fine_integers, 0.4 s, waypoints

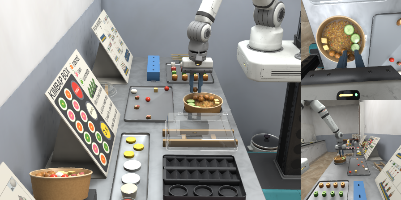R 412 398 96, 2 0 -100, 100 3 2, 20. Base. Camera 558 1808 664, 2 -92 -40, -100 -2 0
41234,39787,9581,21760,22499,183,1951,0,0,0

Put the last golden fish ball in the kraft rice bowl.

36416,40700,8381,20488,23809,99,1723,23,2,-1
